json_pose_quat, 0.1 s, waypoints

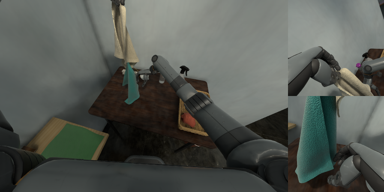R 645 64 829, -33 29 -90, 49 87 10, 41, tips 17 18 124, 26 76 125, 6 75 125, -15 76 121. L 604 122 1287, 18 -18 -97, -71 66 -26, 1, tips 18 -41 121, 25 -58 124, 6 -59 124, -13 -56 121. Base. Head 3 53. Camera 125 5 1358, 60 3 -80, 5 -100 0
{"right": {"position": [0.645, 0.064, 0.829], "rotation": [0.199, -0.237, -0.945, -0.106], "gripper": 0.041, "thumb": [0.017, 0.018, 0.124], "index": [0.026, 0.076, 0.125], "middle": [0.006, 0.075, 0.125], "ring": [-0.015, 0.076, 0.121]}, "left": {"position": [0.604, 0.122, 1.287], "rotation": [0.049, -0.394, 0.910, -0.119], "gripper": 0.001, "thumb": [0.018, -0.041, 0.121], "index": [0.025, -0.058, 0.124], "middle": [0.006, -0.059, 0.124], "ring": [-0.013, -0.056, 0.121]}, "base": [0.000, 0.000, 0.000], "head": [0.049, 0.921]}

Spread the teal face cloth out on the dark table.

{"right": {"position": [0.629, 0.063, 0.828], "rotation": [0.213, -0.236, -0.942, -0.109], "gripper": 0.039, "thumb": [0.017, 0.020, 0.124], "index": [0.026, 0.074, 0.125], "middle": [0.006, 0.076, 0.125], "ring": [-0.015, 0.074, 0.121]}, "left": {"position": [0.604, 0.121, 1.288], "rotation": [0.048, -0.395, 0.910, -0.116], "gripper": 0.000, "thumb": [0.018, -0.045, 0.120], "index": [0.025, -0.055, 0.122], "middle": [0.006, -0.058, 0.123], "ring": [-0.014, -0.056, 0.121]}, "base": [0.000, 0.000, -0.001], "head": [0.044, 0.912]}
